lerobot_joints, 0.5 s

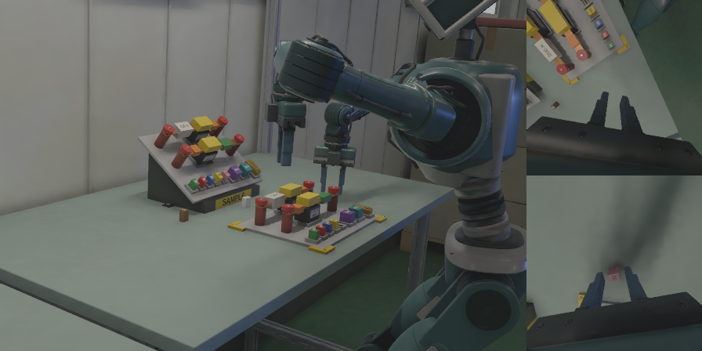R joints 97 69 -117 128 -101 73 -38, 337 -274 30, 0 0 -100, -99 -14 0, 36. L joints 115 53 -100 126 -72 90 -77, 348 188 201, 0 1 -100, -52 85 1, 22. Torso joints 369. Base. Camera -12 1431 480, 30 -92 -24, -94 -32 7
{"right_j1.pos": 97.2, "right_j2.pos": 68.7, "right_j3.pos": -116.7, "right_j4.pos": 128.1, "right_j5.pos": -100.6, "right_j6.pos": 72.9, "right_j7.pos": -37.6, "right_grip.pos": 33, "left_j1.pos": 114.9, "left_j2.pos": 52.6, "left_j3.pos": -100.0, "left_j4.pos": 125.7, "left_j5.pos": -72.1, "left_j6.pos": 90.3, "left_j7.pos": -77.0, "left_grip.pos": 20, "t1.pos": 368.6, "forward.pos": 0.0, "left.pos": 0.0, "turn_left.pos": 0.0}

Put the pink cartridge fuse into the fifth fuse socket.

{"right_j1.pos": 96.2, "right_j2.pos": 68.9, "right_j3.pos": -116.9, "right_j4.pos": 127.8, "right_j5.pos": -101.4, "right_j6.pos": 71.7, "right_j7.pos": -37.5, "right_grip.pos": 33, "left_j1.pos": 114.9, "left_j2.pos": 52.6, "left_j3.pos": -100.0, "left_j4.pos": 125.7, "left_j5.pos": -72.1, "left_j6.pos": 90.3, "left_j7.pos": -77.1, "left_grip.pos": 20, "t1.pos": 368.6, "forward.pos": 0.0, "left.pos": 0.2, "turn_left.pos": 0.0}
